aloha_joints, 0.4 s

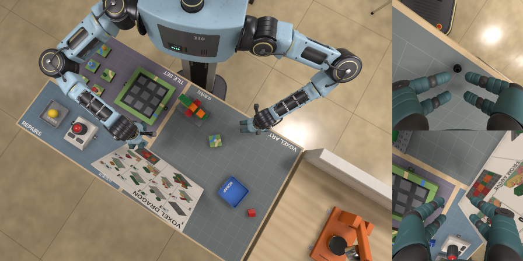R joints 76 46 -86 109 78 -87 55, 440 -157 158, 0 0 -100, 99 14 0, 46, tips 19 -31 131, 19 31 131, -19 31 131, -19 -31 131. L joints 11 86 -56 127 56 -58 -27, 279 335 16, 0 0 -100, -24 97 0, 20, tips 19 18 109, 19 -18 109, -19 -18 109, -19 18 109. Torso joints 781. Base. Camera 510 110 1115, -15 -4 -99, -20 98 -1
[0.199, 1.500, -0.982, 2.209, 0.981, -1.018, -0.477, 0.18, 0.019, 0.018, 0.109, 0.019, -0.018, 0.109, -0.019, -0.018, 0.109, -0.019, 0.018, 0.109, 1.319, 0.805, -1.498, 1.900, 1.370, -1.527, 0.957, 0.41, 0.019, -0.031, 0.131, 0.019, 0.031, 0.131, -0.019, 0.031, 0.131, -0.019, -0.031, 0.131, 0.781, 0.000, 0.000, 0.000]

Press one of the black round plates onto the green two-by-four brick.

[0.185, 1.450, -0.997, 2.162, 0.942, -1.008, -0.477, 0.18, 0.019, 0.018, 0.109, 0.019, -0.018, 0.109, -0.019, -0.018, 0.109, -0.019, 0.018, 0.109, 1.319, 0.805, -1.498, 1.900, 1.370, -1.527, 0.957, 0.41, 0.019, -0.031, 0.131, 0.019, 0.031, 0.131, -0.019, 0.031, 0.131, -0.019, -0.031, 0.131, 0.781, 0.000, 0.000, 0.000]
